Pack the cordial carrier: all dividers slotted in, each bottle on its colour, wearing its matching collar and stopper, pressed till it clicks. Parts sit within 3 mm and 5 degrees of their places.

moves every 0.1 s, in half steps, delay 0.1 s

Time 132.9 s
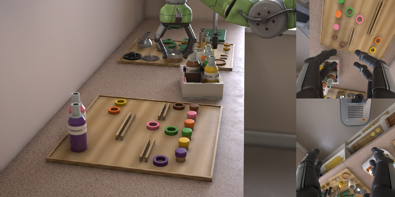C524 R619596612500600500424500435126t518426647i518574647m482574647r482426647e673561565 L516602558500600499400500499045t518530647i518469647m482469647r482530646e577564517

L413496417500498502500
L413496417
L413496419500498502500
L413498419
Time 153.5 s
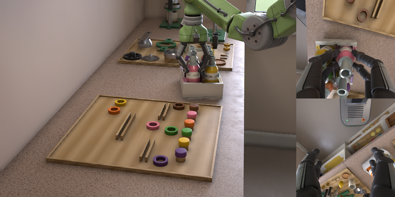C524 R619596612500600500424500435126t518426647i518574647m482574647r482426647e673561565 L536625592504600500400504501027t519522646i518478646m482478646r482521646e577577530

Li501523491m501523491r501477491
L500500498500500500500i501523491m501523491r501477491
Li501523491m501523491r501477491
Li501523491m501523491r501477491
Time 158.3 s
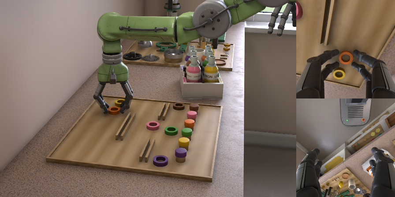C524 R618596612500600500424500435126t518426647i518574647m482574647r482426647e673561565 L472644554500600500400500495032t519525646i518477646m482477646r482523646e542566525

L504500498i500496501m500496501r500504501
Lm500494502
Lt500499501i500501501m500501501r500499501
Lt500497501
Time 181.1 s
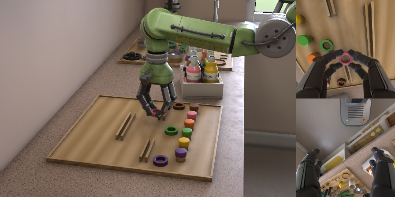C524 R618596612500600500424500435126t518426647i518574647m482574647r482426647e673561565 L506635534500600499410500544011t519514646i518487646m482486646r482515646e578574509

L543432581502478500500
L545436581500478498500
L547438583500478498500
L549438583500478498500
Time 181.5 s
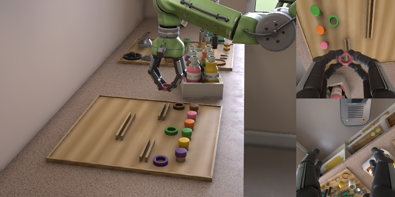C524 R619596612500600500424500435126t518426647i518574647m482574647r482426647e673561565 L514621550499600499405499531011t519514646i518487646m482486646r482515646e580570512

L549440583502478498500
L549442583502480498500
L549444585502480500500
L551448585500478500500
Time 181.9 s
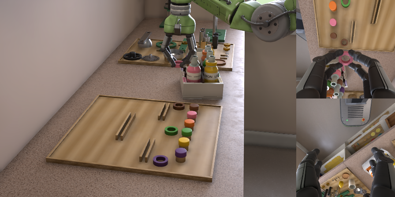C524 R619596612500600500424500435126t518426647i518574647m482574647r482426647e673561565 L523609568500600500401500516011t519514646i518487646m482486646r482515646e579566518

L551454583500482498500
L549466579502486498500
L542492565502492498500
L533518546500496500500
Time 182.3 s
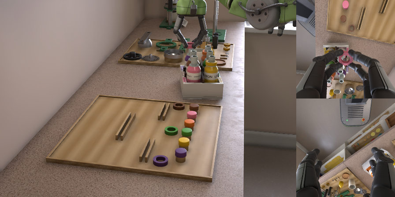C524 R619596612500600500424500435126t518426647i518574647m482574647r482426647e673561565 L533600585500600500400500503011t519514646i518487646m482486646r482515646e577562527

L519534523500498500500
L506536506
L500524496
L500508496
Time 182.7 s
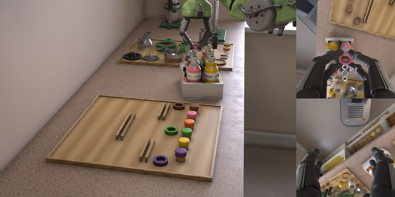C524 R619596612500600500424500435126t518426647i518574647m482574647r482426647e673561565 L537606592500600499400500501011t519514646i518487646m482486646r482515646e578565530

Le504484492
hold
hold
hold
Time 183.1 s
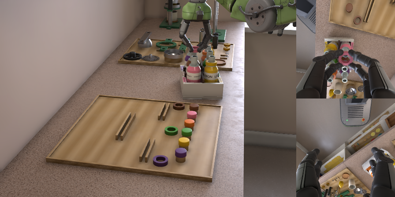C524 R619596612500600500424500435126t518426647i518574647m482574647r482426647e673561565 L537607592500600500400500501011t519514646i518487646m482486646r482515646e578565530

L502512498
L502524498
L502528498
L500528498
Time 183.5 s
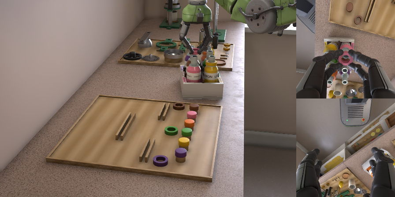C524 R619596612500600500424500435126t518426647i518574647m482574647r482426647e673561565 L537609592500600499400500501011t519514646i518487646m482486646r482515646e578566530

L500530498
L502532498
L502528500
L502522500e500520500
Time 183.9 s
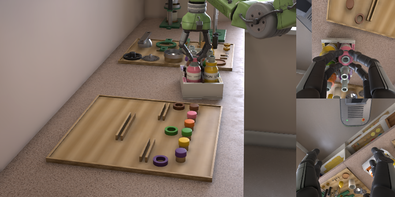C524 R619596612500600500424500435126t518426647i518574647m482574647r482426647e673561565 L537616592500600499400500501011t519514646i518487646m482486646r482515646e579569529

L502512498e500516502
Le500508500
hold
hold
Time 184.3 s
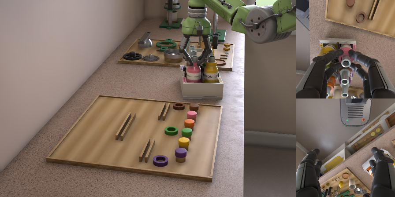C524 R619596612500600500424500435126t518426647i518574647m482574647r482426647e673561565 L538619592500600500400500501011t519514646i518487646m482485646r482515646e579572529

L500498498t500492497i500511496m500511496r500488495
Lt500497499i500504499m500504499r500496499
L500496498t500501500i500499500m500499500r500501500
L502494500t500501500m500499500r500501500
L502478498t500502500i500499500m500499500r500501500
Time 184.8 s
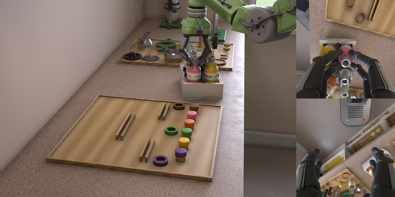C524 R619596612500600500424500435126t518426647i518574647m482574647r482426647e673561565 L537619592500600500400500501013t519515646i518485647m482484646r482516647e579572529

L500460498t500502500i500498500m500498500r500502500
L497446490t500506500i500493500m500494500r500505500
L495444478t499508500i500490500m500491500r500508500
L489458451500496500500i500493500m500494500r500506500
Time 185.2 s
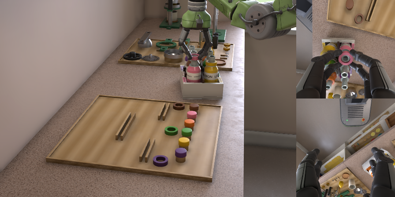C524 R619596612500600500424500435126t518426647i518574647m482574647r482426647e673561565 L537612591500600500400500501020t519518646i518482647m482481646r482519647e578569529

L480478427498492500500
L474498406498482500500
L470508398500472500500
L472514398500466500500
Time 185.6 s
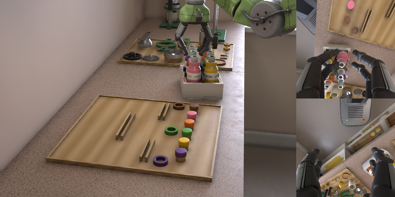C524 R619596612500600500424500435126t518426647i518574647m482574647r482426647e673561565 L534606578500600500400500495033t518524646i518475647m482476646r482524647e580567521

L474514404498464500500
L475514410498462500500
L475516412498462500500
L475516410498462500500
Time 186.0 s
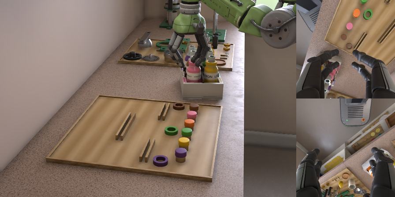C524 R619596612500600500424500435126t518426647i518574647m482574647r482426647e673561565 L529609561500600500404500473033t518524646i518475647m482475646r482525647e585570512

L475518410498462500500
L475516410500462500500
L477516410500462500500
L477516412498462502500
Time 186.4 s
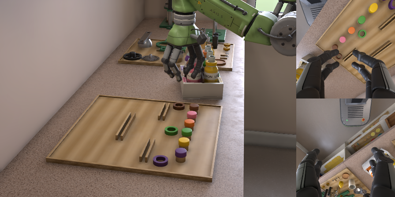C524 R619596612500600500424500435126t518426647i518574647m482574647r482426647e673561565 L523613540500600500416501446033t518524646i518475647m482475646r482525647e588573506

L477518412498462500500
L475518412498462500500
L475518412498462500500
L477520412498462502500
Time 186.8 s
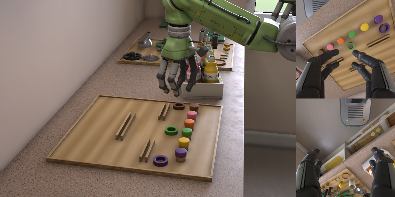C524 R619596612500600500424500435126t518426647i518574647m482574647r482426647e673561565 L518616522501600501434501425033t518524646i518475647m482475646r482525647e590575504

L477520412498462502500
L475522412498462502500
L475524412500464500500
L476532408500466500500
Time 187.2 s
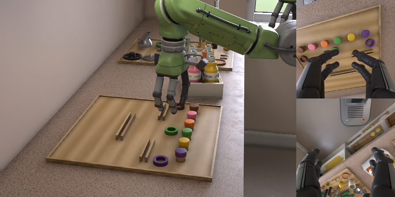C524 R619596612500600500424500435126t518426647i518574647m482574647r482426647e673561565 L513621504500600500456500410033t518524646i518475647m482475646r482525647e588578502

L474536406498470502500
L475542412498478502500
L480542429498486502500
L491544457
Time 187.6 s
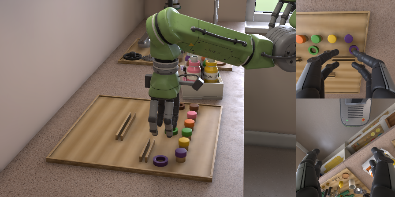C524 R618596612500600500424500435126t518426647i518574647m482574647r482426647e673561565 L508628486500600501476501403033t518525646i518475647m482475646r482525647e582580500

L497538482
L502524498
Le500488500
L502500502500500500500
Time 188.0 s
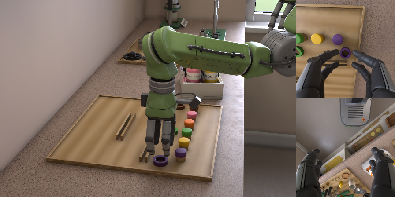C524 R618596612500600500424500435126t518426647i518574647m482574647r482426647e673561565 L507636480500600500479500402033t518525646i518475647m482475646r482525647e581582498

hold
hold
L500518500
L500538502
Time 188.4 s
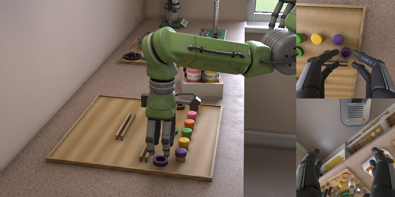C524 R619596612500600500424500435126t518426647i518574647m482574647r482426647e673561565 L507636480500600500479500402033t518525646i518475647m482475646r482525647e581581498

L502544502
L502534500
L502518500
hold
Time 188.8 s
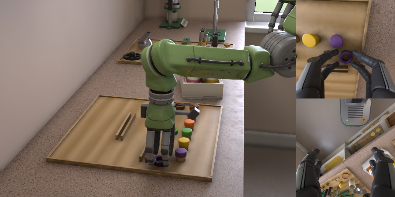C524 R618596612500600500424500435126t518426647i518574647m482574647r482426647e673561565 L506644480500600500479500402033t518525646i518475647m482475646r482525647e581583498

hold
hold
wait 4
L504498502t500496500i500505500m500504500r500495500
hold
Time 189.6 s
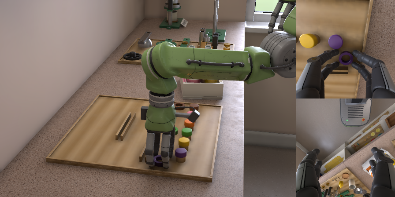C524 R618596612500600500424500435126t518426647i518574647m482574647r482426647e673561565 L506645480500600500479500402033t518524646i518476647m482476646r482524647e581583499

L504500500t500496500i500505500m500504500r500495500
Lt500496500i500505500m500504500r500495500
Lt500496500i500505500m500504500r500495500
Lt500496500i500505500m500504500r500495500
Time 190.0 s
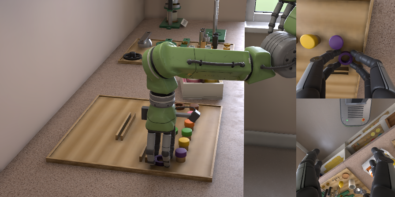C524 R619596612500600500424500435126t518426647i518574647m482574647r482426647e673561565 L507645481500600500479500402021t518519646i518481647m482481646r482518647e582583499

Lt501500500i500502499m500501500r500498499
Lt500496498i500508497m500506498r500492497
Lt500492496i500514494m500512495r500486494
Lt500490496i500517493m500516494r500483493
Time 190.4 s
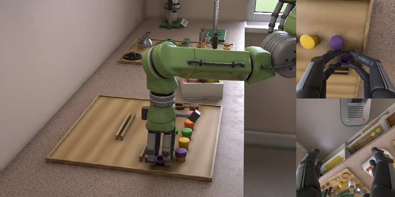C524 R619596612500600500424500435126t518426647i518574647m482574647r482426647e673561565 L507645481500600500479500402016t519516646i518484646m482483646r482516646e582583499

L502488502m500512495
L502468506m500510496
L507452524i500514495
L513448555
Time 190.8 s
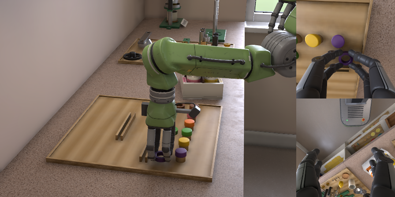C524 R618596612500600500424500435126t518426647i518574647m482574647r482426647e673561565 L507641481500600500479500402011t519513645i518486645m482487645r482515646e582583499

L519450583500498500500
L522454602
L525458608500496500500
L525460610502494500500
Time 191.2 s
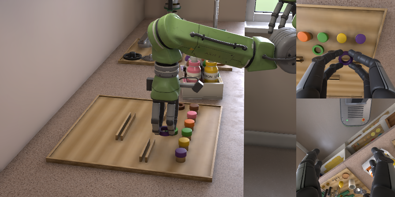C524 R619596612500600500424500435126t518426647i518574647m482574647r482426647e673561565 L510632499500600499480499402011t519513645i518486646m482487645r482515646e586581501

L525462610502494498500
L523462610502496498500
L525464610502496498500
L527462610502494500500
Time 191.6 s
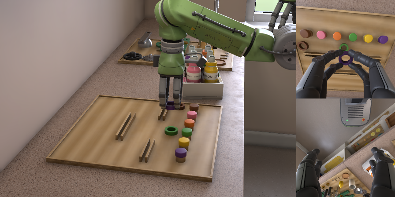C524 R619596612500600500424500435126t518426647i518574647m482574647r482426647e673561565 L514625519500600499483499401011t519513645i518486646m482487645r482515646e588580504

L527464610502494500500
L527464610502494500500
L527466612502494498500
L527466612502494498500
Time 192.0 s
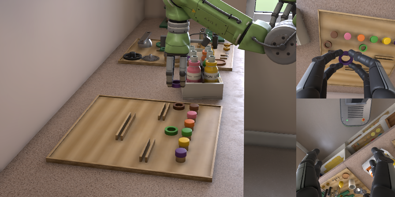C524 R619596612500600500424500435126t518426647i518574647m482574647r482426647e673561565 L520617544499600499488499401011t519513645i518486646m482487644r482515646e585578508

L527468610502494498500
L527466610502494500500
L529466610502494500500
L529468610
